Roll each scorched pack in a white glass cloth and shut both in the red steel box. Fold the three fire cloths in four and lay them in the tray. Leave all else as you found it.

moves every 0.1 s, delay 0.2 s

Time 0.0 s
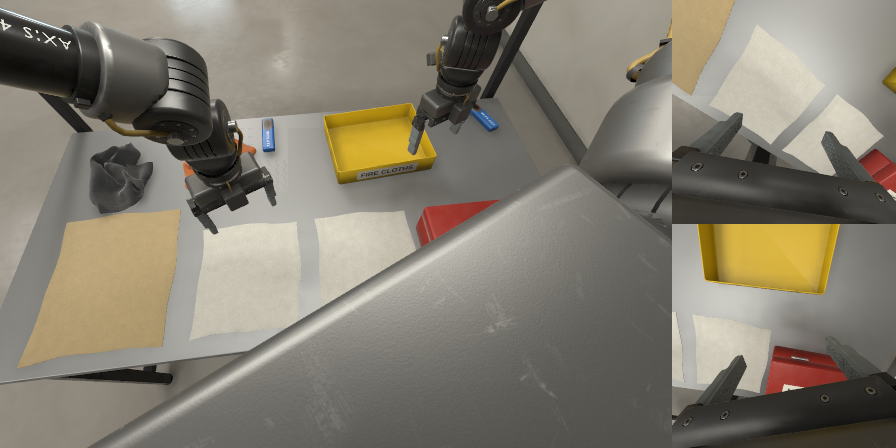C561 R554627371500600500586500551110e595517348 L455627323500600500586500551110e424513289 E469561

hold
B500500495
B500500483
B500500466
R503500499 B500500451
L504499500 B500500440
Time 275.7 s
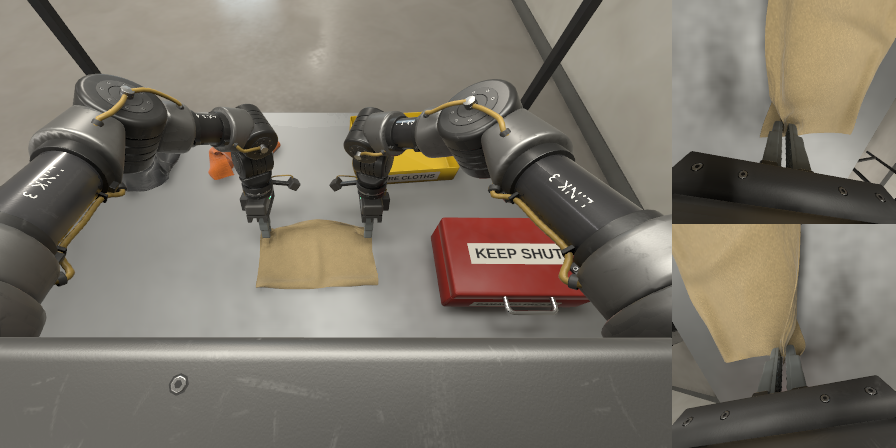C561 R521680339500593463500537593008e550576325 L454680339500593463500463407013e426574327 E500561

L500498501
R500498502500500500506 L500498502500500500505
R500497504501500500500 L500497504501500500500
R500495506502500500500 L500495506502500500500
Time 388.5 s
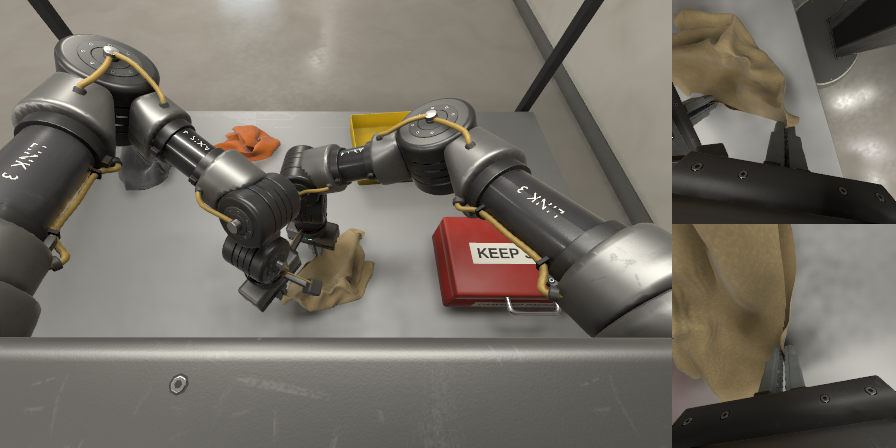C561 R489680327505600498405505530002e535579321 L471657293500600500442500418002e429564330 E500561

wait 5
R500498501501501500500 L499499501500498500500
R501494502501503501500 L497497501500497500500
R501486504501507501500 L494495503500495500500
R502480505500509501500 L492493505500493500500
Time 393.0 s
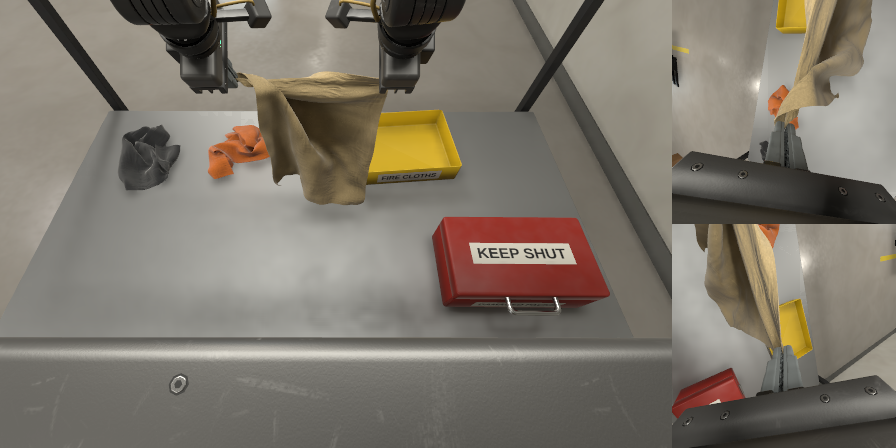C561 R521584364499587550500450587002e576501317 L455584364500587550500550413002e401504313 E500561

hold
hold
hold
hold
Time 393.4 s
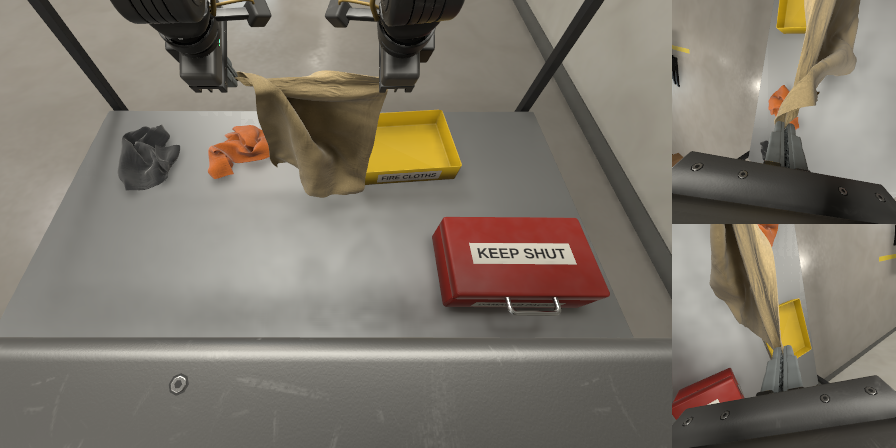C561 R521584364500587550500450587002e575501317 L455584364500587550500550413002e401504313 E500561

R499501499498500500500 L502502498499500500500
R496501497496500500500 L506502497496500500500
R492501495493500500500 L513501495493500500500
R489501494491500499500 L518501494491500500500
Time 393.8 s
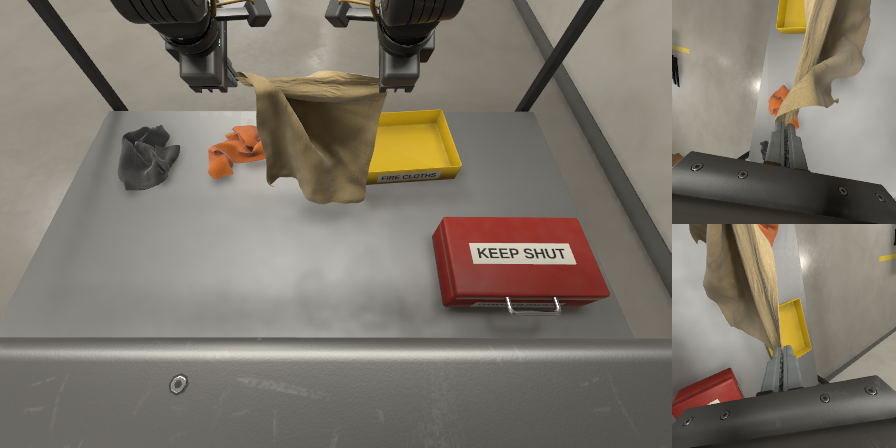C561 R521584364500587549500451587002e575501317 L456584364501587549500549413002e401504314 E500561

R490500494492500500500 L517501494492500500500
R492500496494500500500 L512500496494500500500
L506500497496500500500
hold
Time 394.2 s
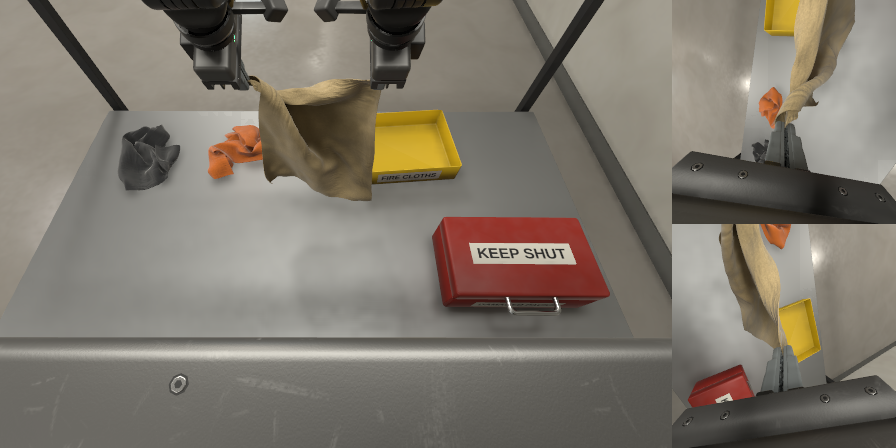C561 R517584362500592540500460592002e572501318 L461584362500591541500541409002e406503315 E500561

hold
hold
hold
hold
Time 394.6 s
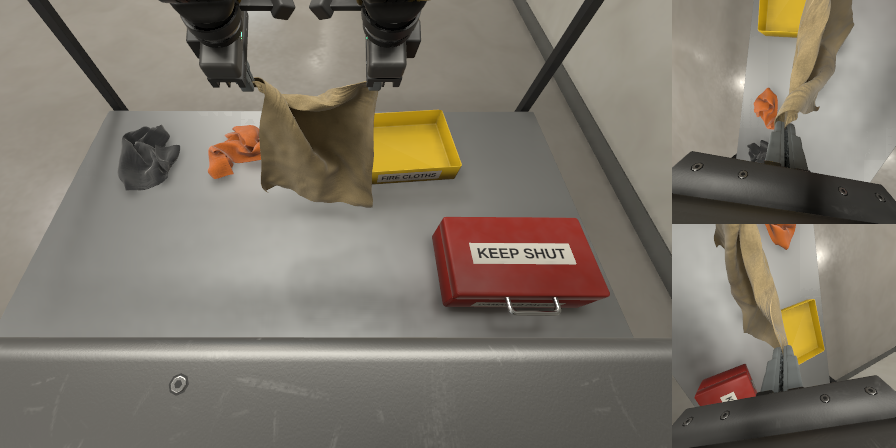C561 R516584362500593538500462593002e571501318 L463584361500593537500537407002e408503316 E500561

L500500500500510504500
L499500500500520508500e502495498
L500499500500530512500
L500499500501536515500
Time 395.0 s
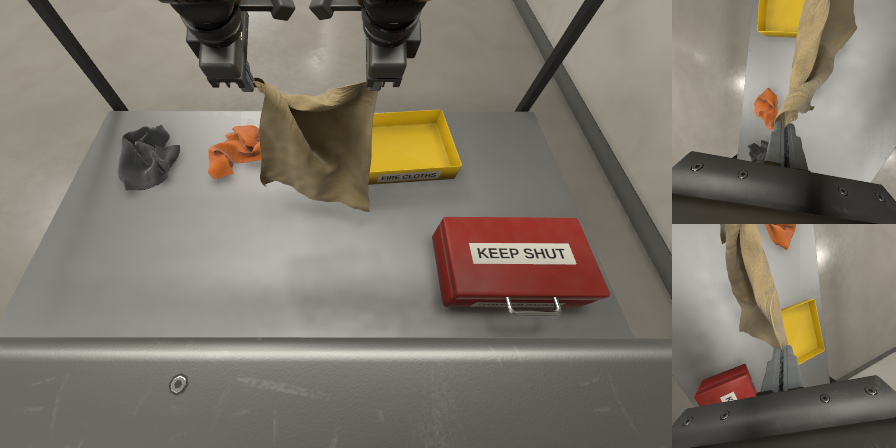C561 R516584362500593538500462593002e571501318 L463585361500593537491537408002e408503315 E500561

L500499500501542517500
L500500500500545518500e503493496
L500500500500547519500
L500500499500547520500
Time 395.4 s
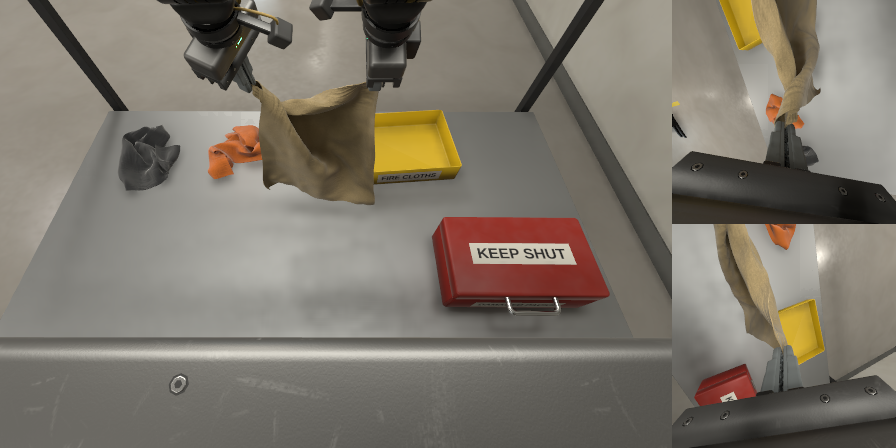C561 R516585362500593538500462593002e571501318 L462584362500593538441531425002e409500314 E500561

L501499499500548520500
L501500499500548520500
L500500500500548519500e503492496
L499500500500548519500
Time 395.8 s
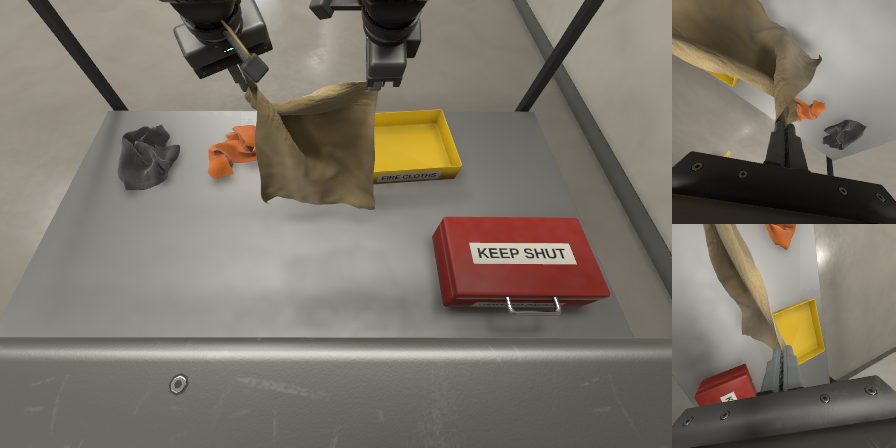C561 R516584362500593538500462593002e571501318 L463584361500593538403509477002e410498313 E500561

L499499500500548519500
R500500499 L500500499500548520500
L500500500500548520500e505492496
L500500500500548520500
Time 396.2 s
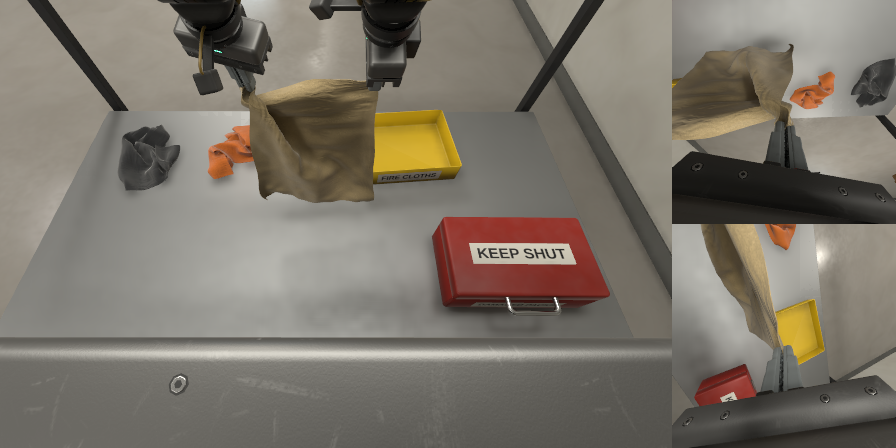C561 R516584362500593538500462593002e571501318 L463584362500593538410484541002e411495312 E500561

L499499500500548520500
L499500499500547520500
L498500499500547520500e505492496
L498500500500547520500
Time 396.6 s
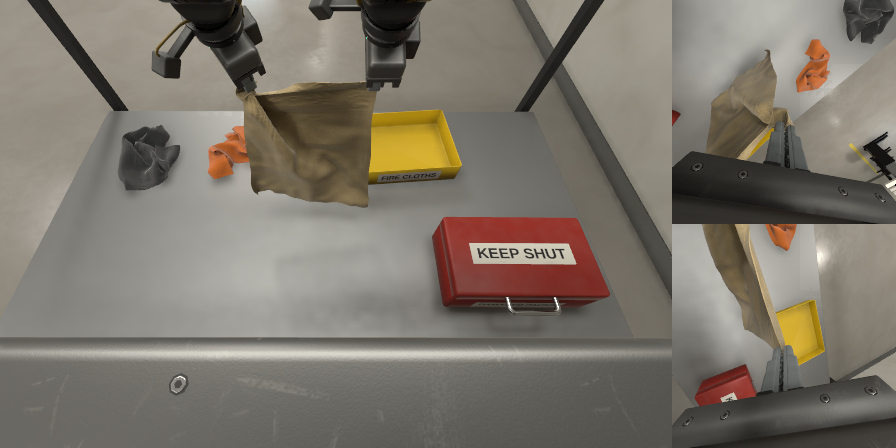C561 R516584361500593538500462593002e571501318 L463584362500592538460465585003e413493311 E500561

L499500500500548520500
L500500500500548520500
L500499500500548520500e499501500
L500499500500547519500
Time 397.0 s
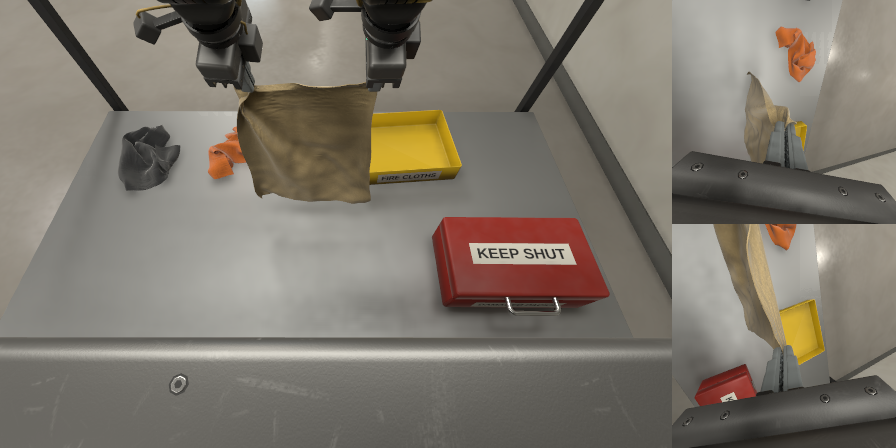C561 R516585361500593538500462593002e571501318 L463585362500593538528464589002e415490309 E500561

L500500500500544518500
L500500500500541517500
L501500499500535514500
L501500499500528511500
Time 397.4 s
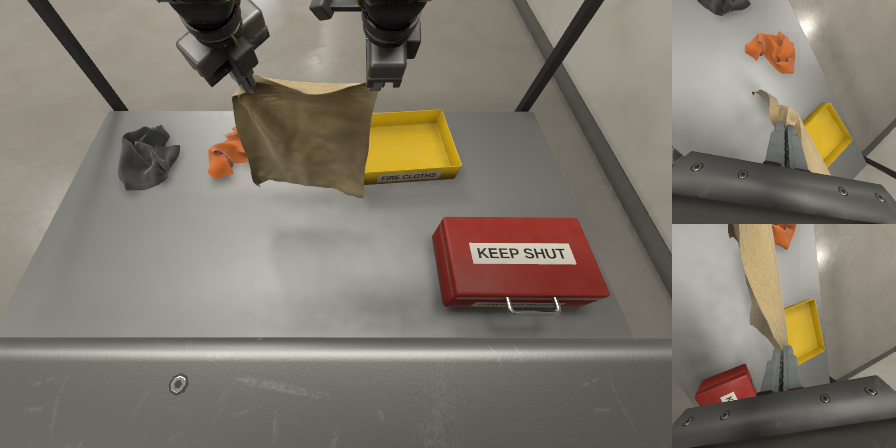C561 R516584361500593538500462593002e571501318 L463584362500592538581478554002e416490309 E500561

L500500500500517507500
hold
hold
hold
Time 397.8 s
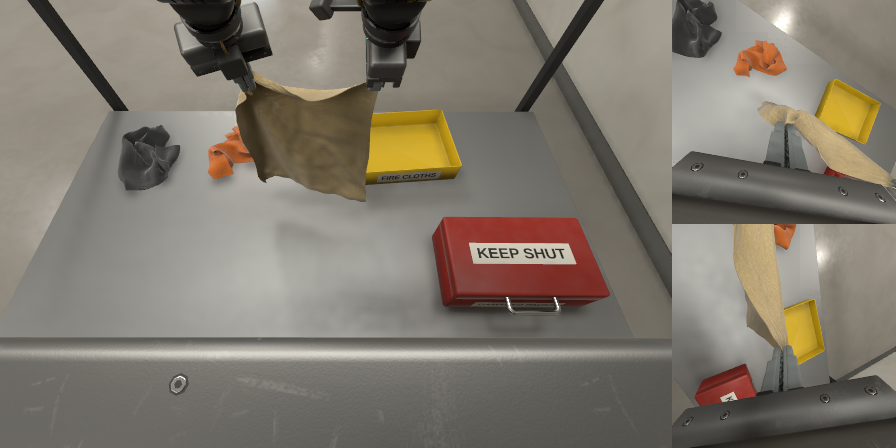C561 R516584361500593538500462593002e571501318 L463585362500592538597490524002e416489309 E500561

hold
hold
hold
hold
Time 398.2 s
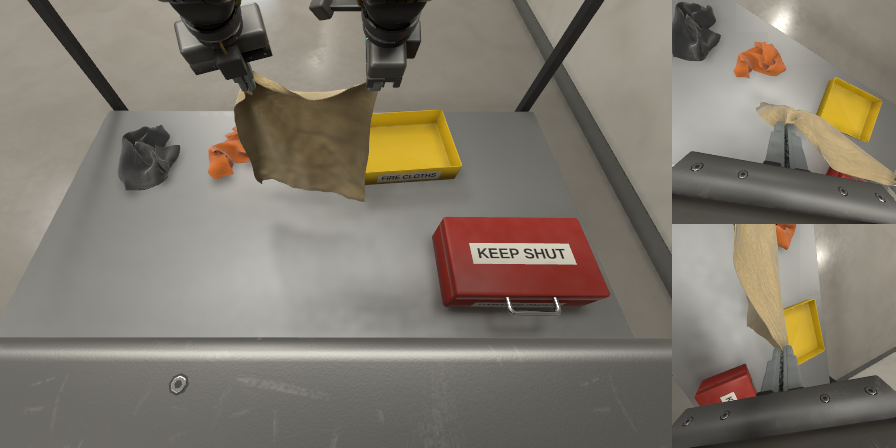C561 R516584361500593538500462593002e571501318 L463585362500593538597490524002e416489309 E500561

hold
hold
hold
hold
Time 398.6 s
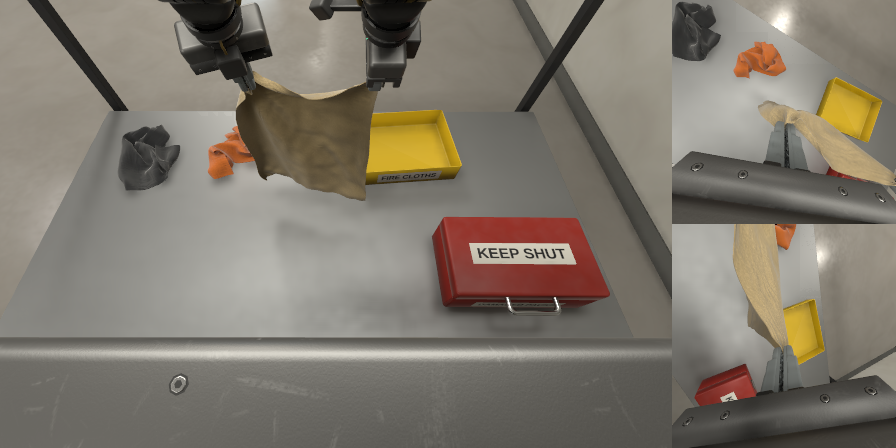C561 R516584361500593538500462593002e571501318 L463585362500593538597490524002e416489309 E500561

hold
hold
hold
hold
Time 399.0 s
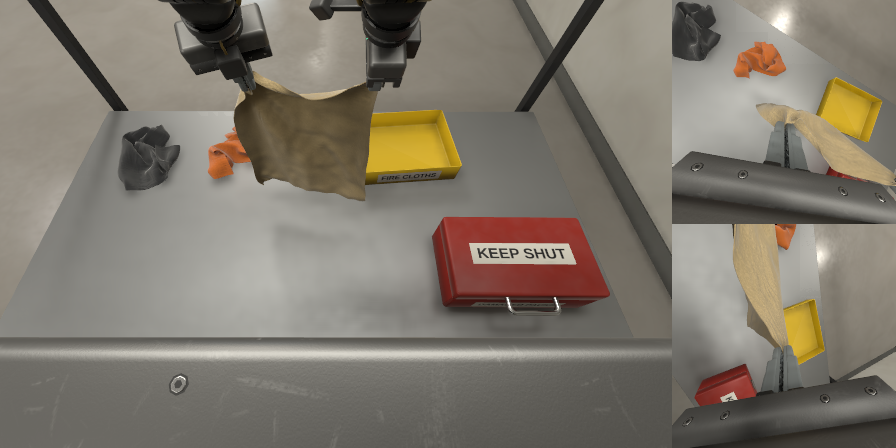C561 R516584361500593538500462593002e571501318 L463585362500593538597490524002e416489309 E500561

hold
hold
hold
hold
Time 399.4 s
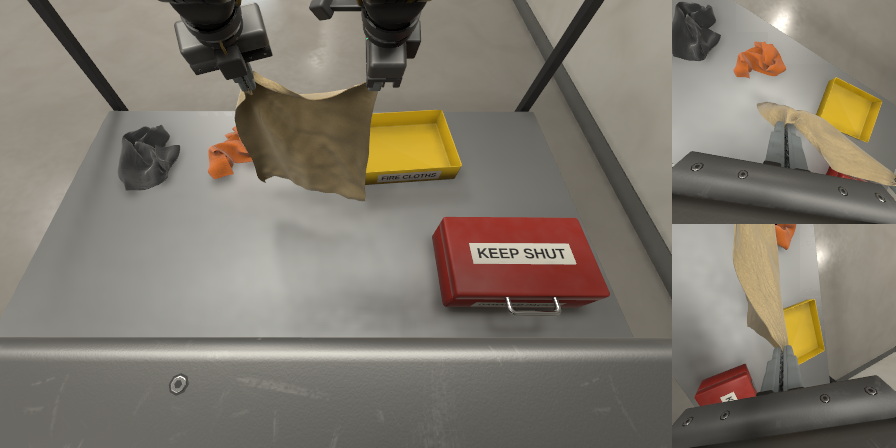C561 R516584361500593538500462593002e571501318 L463585362500593538597490524002e416489309 E500561

hold
hold
hold
hold
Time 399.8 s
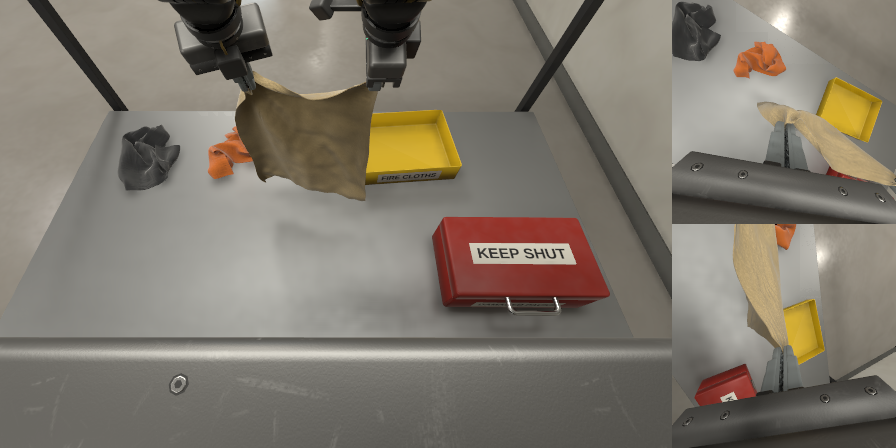C561 R516584361500593538500462593002e571501318 L463585362500593538597490524002e416489309 E500561

hold
hold
hold
hold
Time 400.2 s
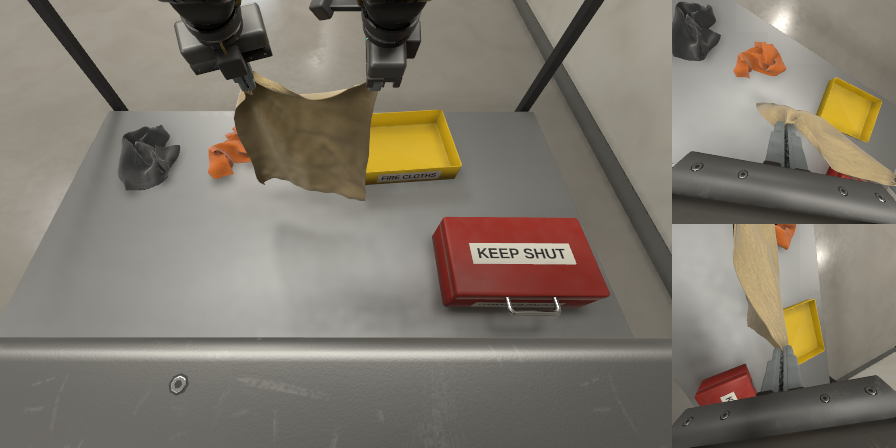C561 R516584361500593538500462593002e571501318 L463585362500593538597490524002e416489309 E500561

R498500503500498500500 L496499496500500501500
R496500506500496500500 L491500492
R493500510500493500500 L485500487499499502500
R490500511500490500500 L480500483499497503500e493492491
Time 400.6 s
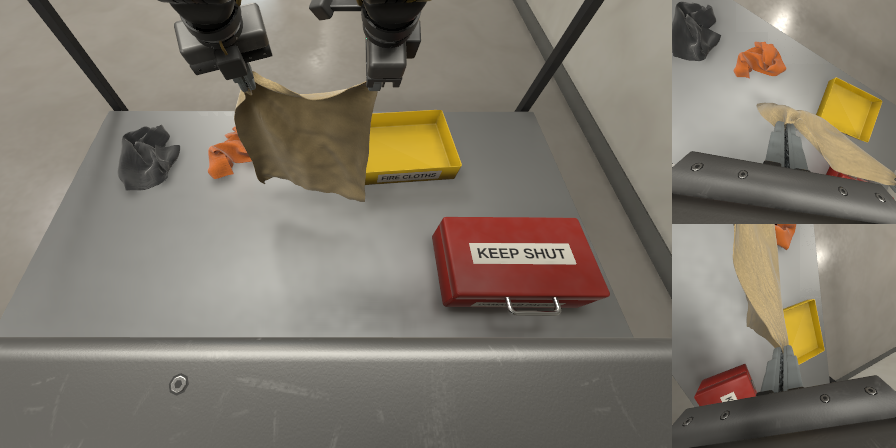C561 R516584362499593538499462593002e571501318 L462584361500593538597491524002e415489308 E500561

R490501511500488500500 L478500480499497504500e494491490
R492501508500487500500 L480502480499497505500e492497495
R495502505500487500500 L485502481499497505500e491503500
R497503503500487500500 L489504482499497504500
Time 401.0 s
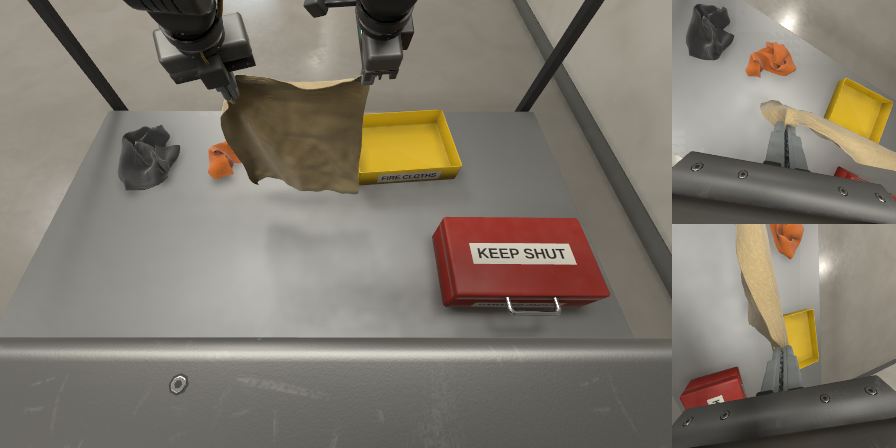C561 R513585366495593537486463592002e571503319 L454585354495593537596495527002e412486305 E500561

R501510500499491500500 L494510484498498503500
R505516495498495499500 L497516484497498502500
R509523488497498498500e505508504 L500522483496499500500
R511525483496500498500e505508503 L501525481495499499500
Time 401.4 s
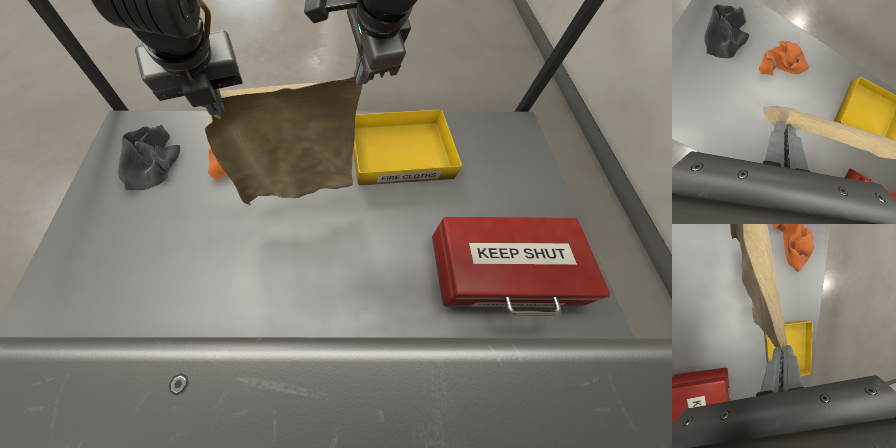C561 R511587367488593535473463589002e573506320 L451587348490593535596499529003e411488306 E500561

R513524475494500497500e506506502 L504524475494499499500
R514521469493501497500 L507521469493499499500
R515519466493501496500 L509519465493499498500
R515519466493501496500 L510519465492499498500
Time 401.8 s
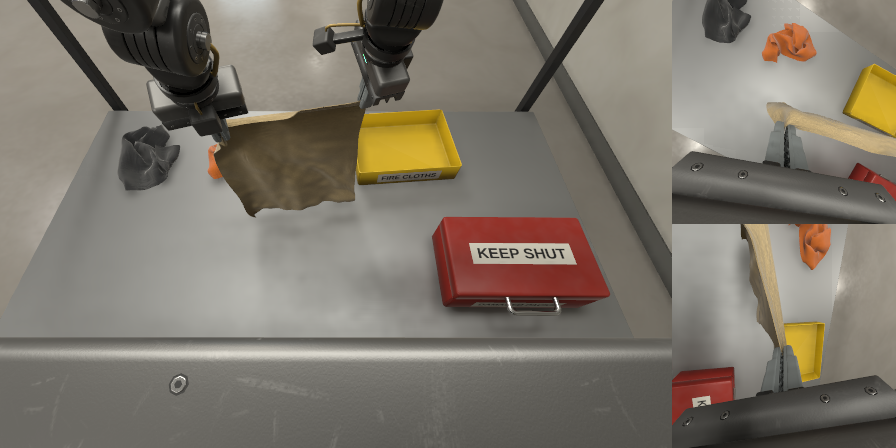C561 R514596359489595529470469590002e576508321 L453596339491595529595499530003e412492310 E500561

R515520468492501496500 L509520467492499498500
R514521469492501496500 L508520468491499498500
R514522470492500496500 L507522468491499498500e509511510
R513522470492500496500 L507522469491499498500e510513510
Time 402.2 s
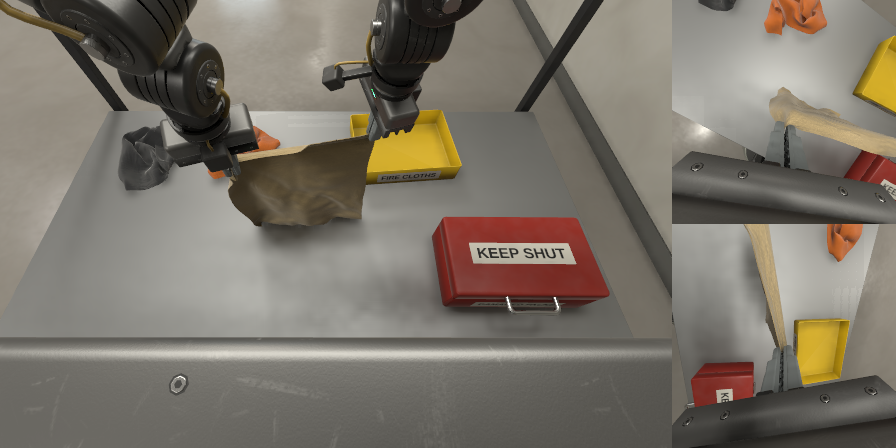C561 R518604347492598519470479593002e578512322 L457604327495598520595499530003e414496314 E500561

R513524471491501496500 L507524470492499498500
R513526472491501496500 L507526471492499498500
R513528474492501495500 L507528473491499498500
R512529476492500495500e496517506 L506529475491499498500
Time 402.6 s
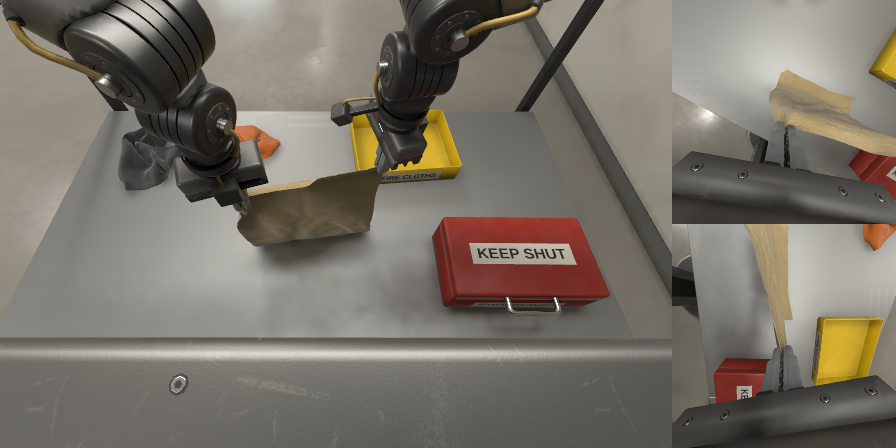C561 R521612335496600509469491595002e579517324 L461612315498600509595499530003e418503318 E500561

R511530477492500496500e495518506 L505530477491499498500
R510529478492500496500 L504529477492500499500
R510529479493501496500 L504529479493500499500
R510528481494501496500 L504528480494499499500
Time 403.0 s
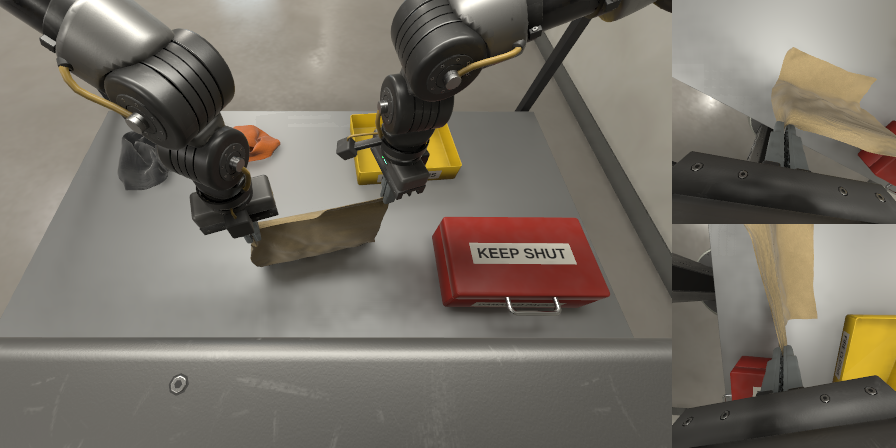C561 R525623326499600498469502595002e578525327 L464624306502600498595499530003e420515324 E500561

R510528483495500497500 L504528482494499499500
R509528484495500497500 L503528483494499499500
R509528485495500497500 L503528484494500499500e495540508
R508527486495500497500 L502527485495500499500e494540506
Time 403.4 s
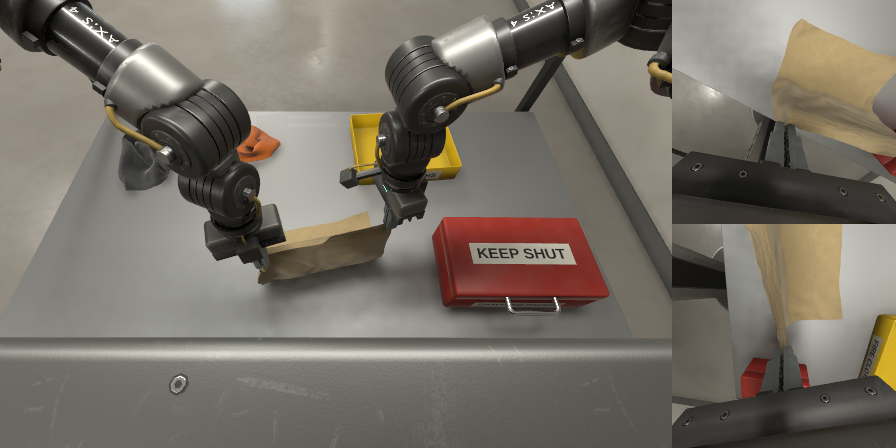C561 R527635318502599489469511594002e577534329 L466634299504599490595499530003e421528328 E500561

R508526487496500497500 L501527486496499500500
R507525488497500497500 L501526488497499500500
R507524490 L501524489497500500500
R507523491498500498500 L501522490497500500500
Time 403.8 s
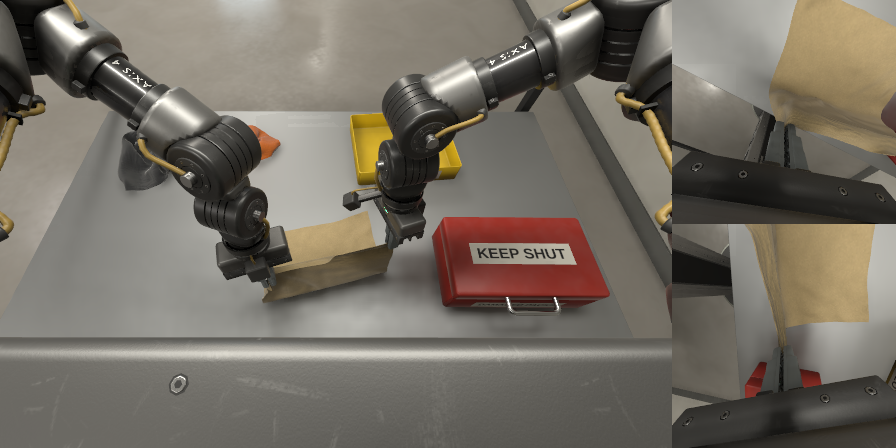C561 R529644314504599484469517594002e576541329 L468644294506599484595499530003e420539330 E500561

R506517494 L500518492e497528499
R505511496499501498500 L499512495e494523499
R504505498 L498506497499499501500
R504502499500500498500
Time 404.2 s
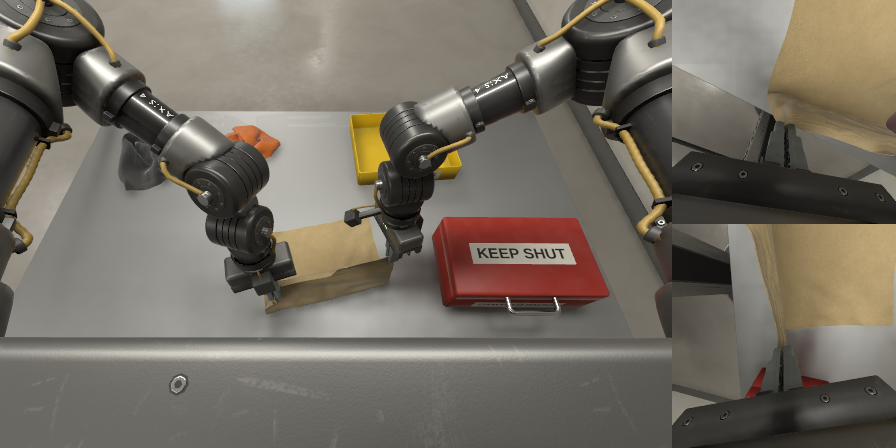C561 R530652310505598481469520593002e576549330 L469652290507598481595499530003e419552330 E500561

hold
hold
hold
L497501500
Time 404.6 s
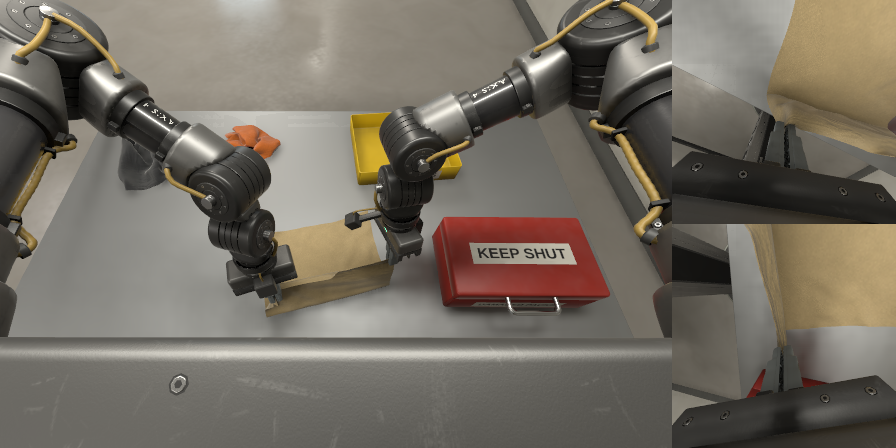C561 R530653310505598480469520593002e576550330 L469653290507598480595499530003e419553330 E500561

hold
hold
hold
R502497502 L497497501500499501500
R500493504 L496493504500498501500
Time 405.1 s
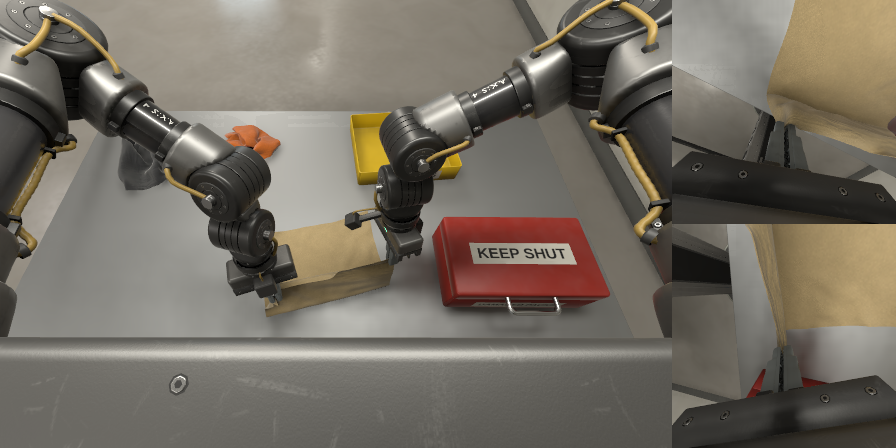C561 R530653310505598480469520593002e576550330 L469653290507598480595499530003e419553330 E500561

R497488508500501498500e493486501 L494488509500497502500
R495485511 L493486514499496502500
R494487515 L492488518499495502500
R494492517500501499500 L492493520499495502500
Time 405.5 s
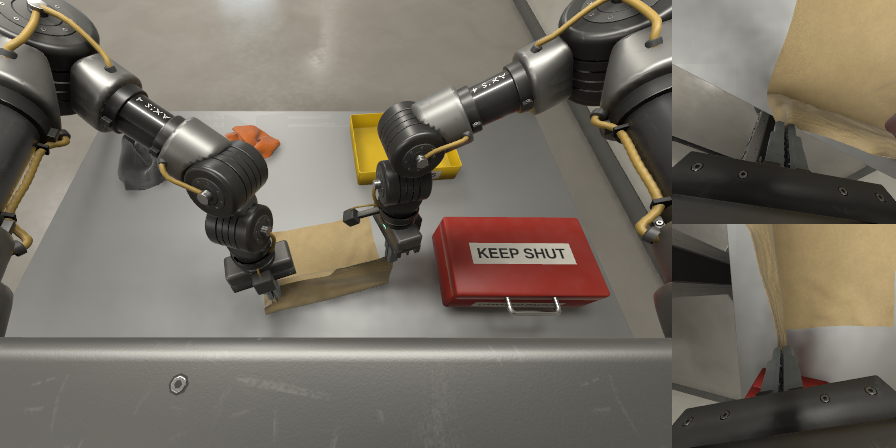C561 R529651311505598480470521593002e574547330 L468651291507598481595500532003e418550330 E500561

R494499520500502499500 L491500523499495502500
R495505522 L491506524499495502500
R495511522499501499500 L490511524498495501500
R495514522499501499500 L490514524498495501500
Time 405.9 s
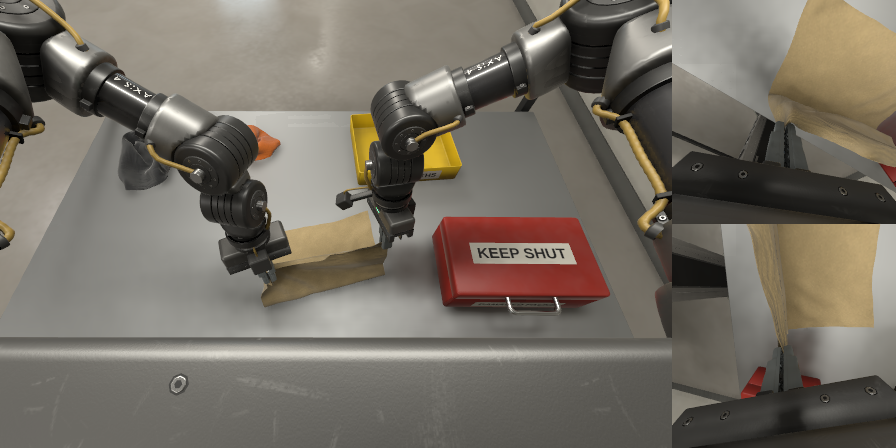C561 R526647317505598480471521594002e572544330 L466647299506598480593501538003e413545329 E500561

R496516520499502498500 L491516522498495502500
R497516518 L492517520499494502500
R499518516 L493518518499494502500
R499520514500501499500 L493520517499494502500
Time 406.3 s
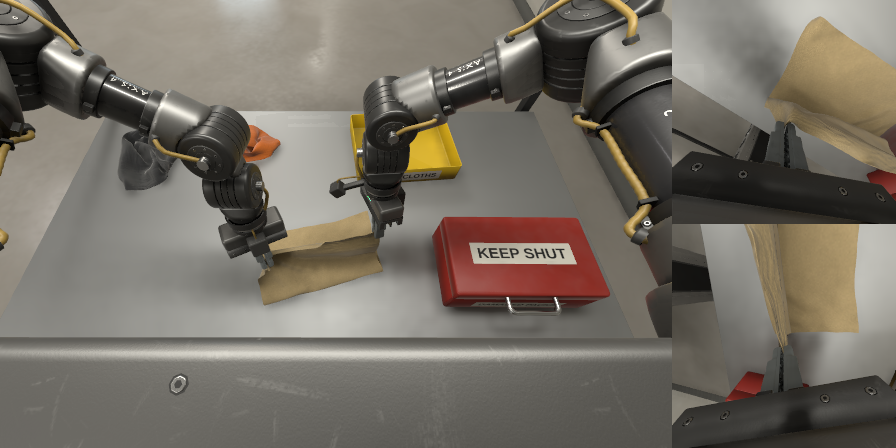C561 R523653326505597478473523594002e567549330 L463653309507597478590504544003e409549328 E500561

R499521513 L494521515499494502500
R499521512499501499500 L494522513499494502500
R500520511 L495521512499495502500
R500520510 L495521510499496502500
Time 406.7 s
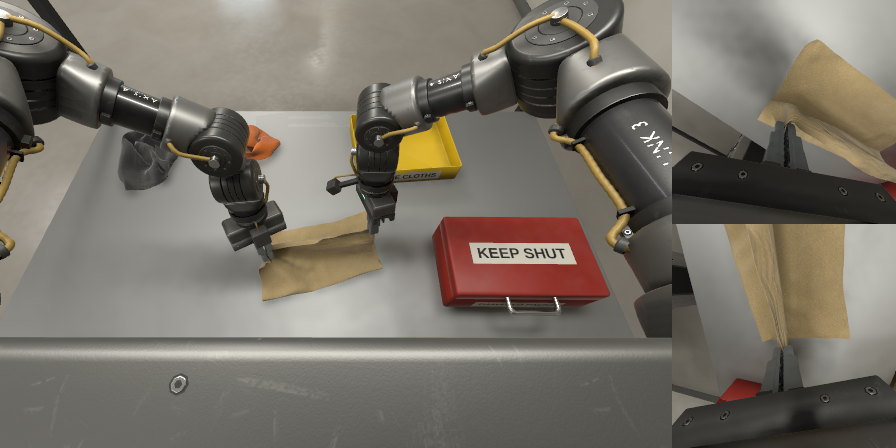C561 R521661332505597477474523594002e562556330 L461660315507597477586506550003e409555327 E500561

R500520509500500498500 L496520509499497502500
R501519508e488520496 L496520508499497501500e505511501
R501518507499500498500 L496519507
R501517506 L496518506500498501500
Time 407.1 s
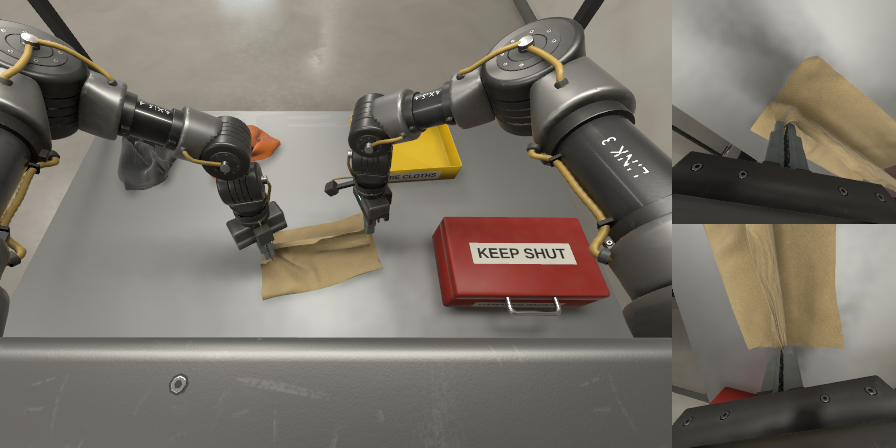C561 R520668335505597476474524594002e559560329 L460667319507597476584508554004e410559327 E500561

R502515504 L497515505
R502512504 L497512504500499501500
R502508502e498512497 L497509502
R502505501e499511498 L497507501
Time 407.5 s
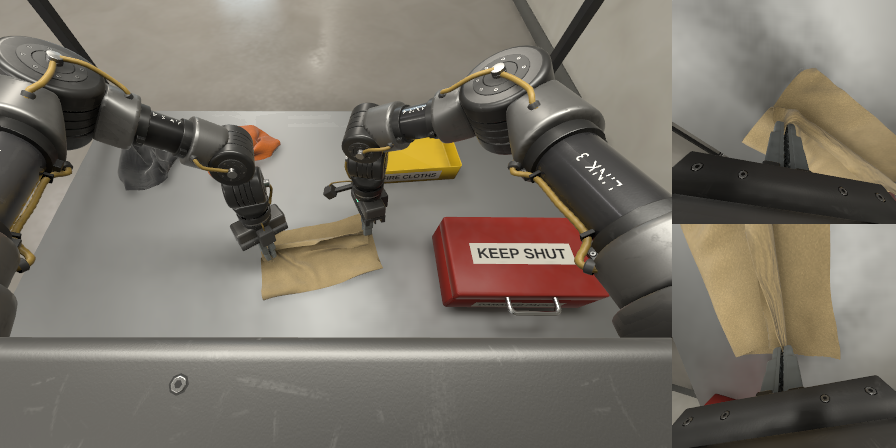C561 R520675338506597475474526593002e554568328 L460675322507597475583508556004e412564327 E500561

R503503501500501499500
hold
hold
R503499500
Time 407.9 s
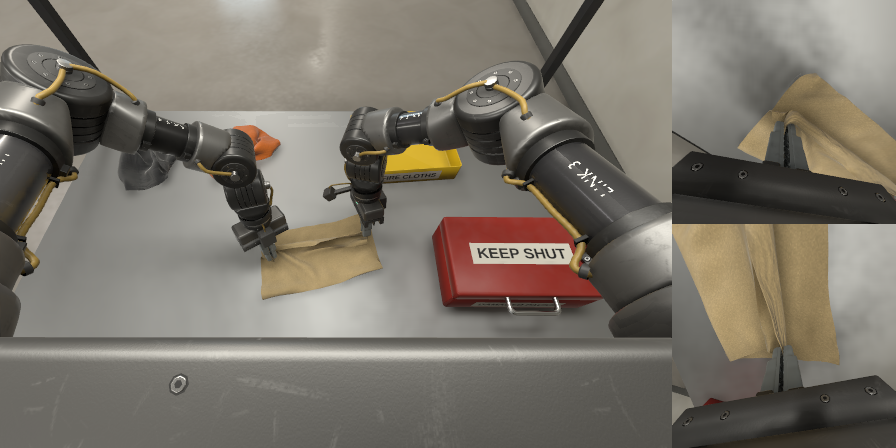C561 R519677338506597475475526593002e554571327 L459677322507597475583508556004e412565327 E500561

hold
L498500500
R501500500 L500500501
R500500500500500499510 L500500501500499501510
R500500499500500499505 L500501501500499501504
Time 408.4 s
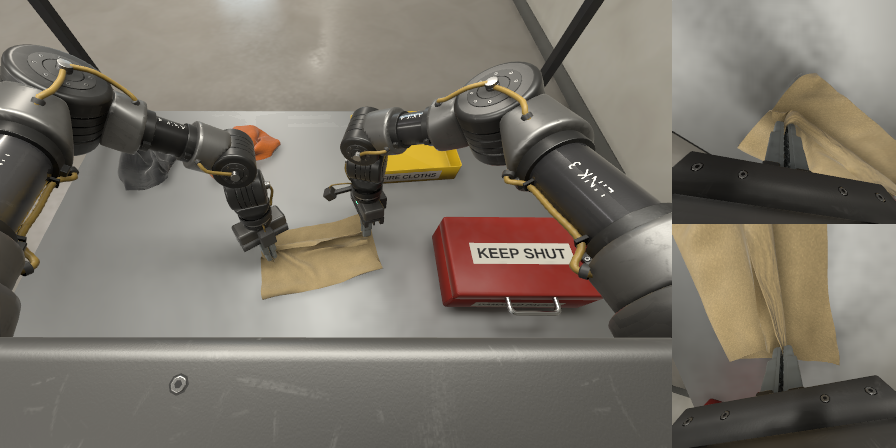C561 R519677338506597475475526593002e554571327 L460677322507597475583508556003e413565327 E500561

R502500500500500499508 L499501501500500501507
L499501501500500500500
hold
R500499500
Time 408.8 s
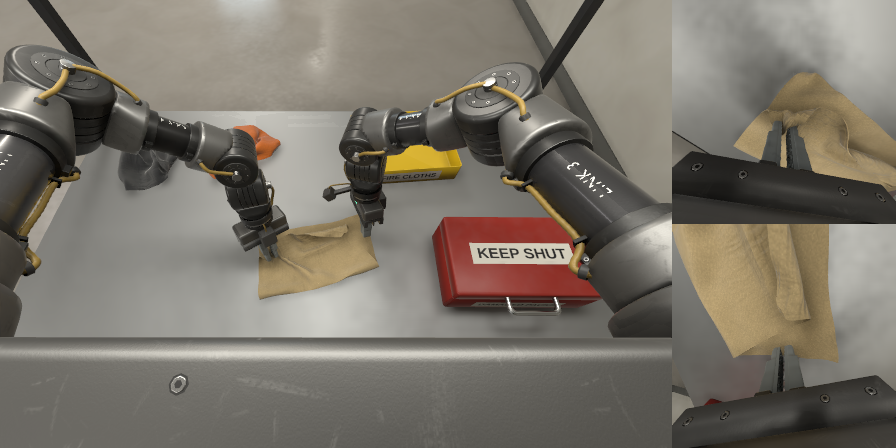C561 R519677338506597475475526593009e554571327 L459677322507597475582509556010e413565327 E500561

R499499500500500499508 L501499500500500500508
L500499501
hold
R500500500
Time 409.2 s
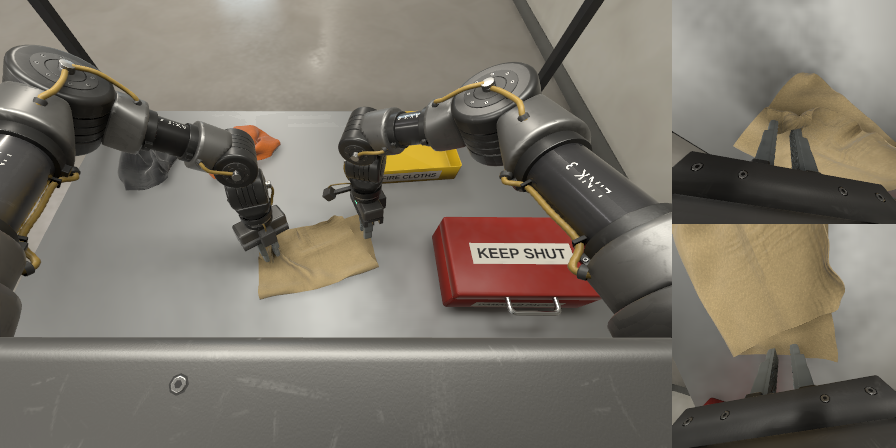C561 R519677338507597475475526593018e553571327 L460677322507597475582508556018e413565327 E500561

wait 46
R500499501500500500508 L500500500500500500508
L500499501
R499497504501500501510 L499497503500500500510
R498495506 L498495506501500501500
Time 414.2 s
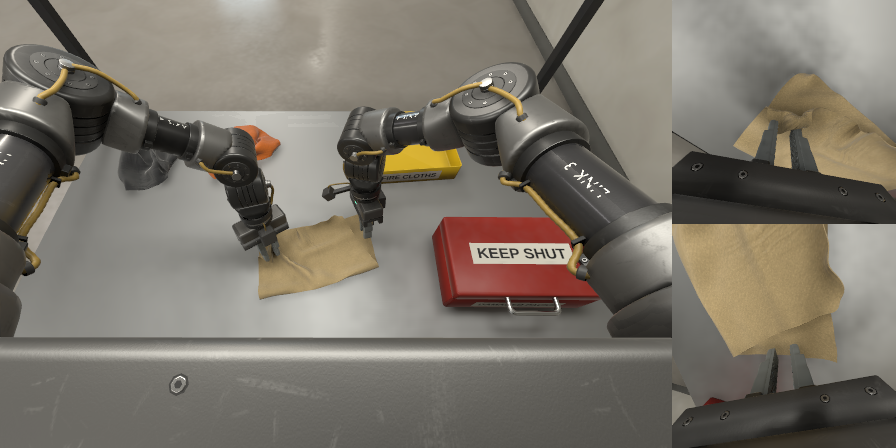C561 R519676339507597475475526593026e553571327 L459677323507597475582508556026e413565327 E500561

R498490509502500501500 L497491508502500501500
R499486509503501500500 L496486509503499501500
R500482508505501501500 L496482509504495502500
R500478504506502501500 L496478507506490503500
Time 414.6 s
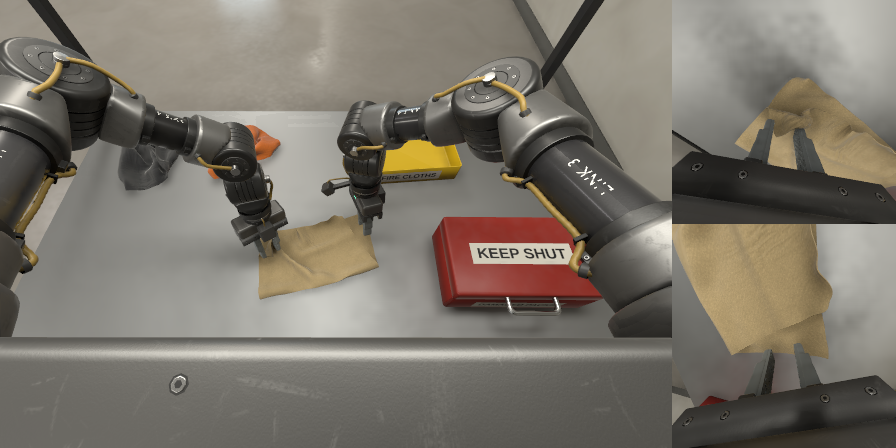C561 R519673342506597477475523594028e554568328 L458673326506597477582508557028e412562327 E500561

R502475501507503502500 L497475505506486504500
R504472499507503502500 L497472504506485505500
R504475498506503502500 L497475503505487504500
R503480498504502501500 L499480502504491503500
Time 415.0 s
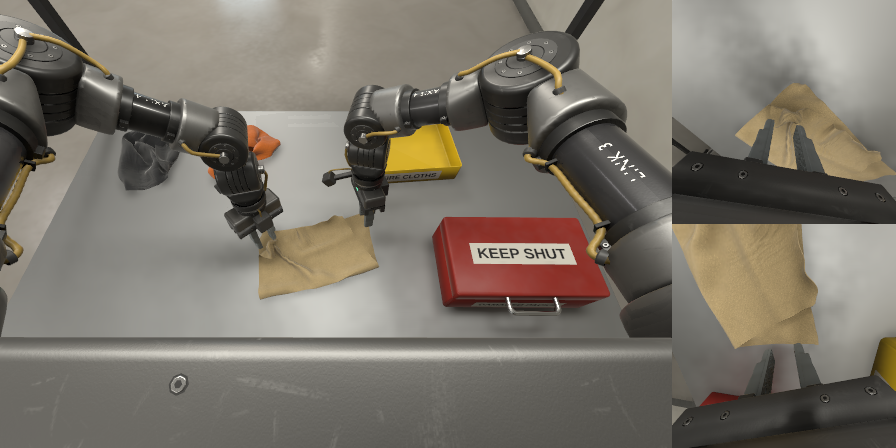C561 R519664343504599486478514596028e562561330 L457664328504599486571507570028e409555327 E500561

R502489498 L499488501502495502500
hold
R500499499
hold
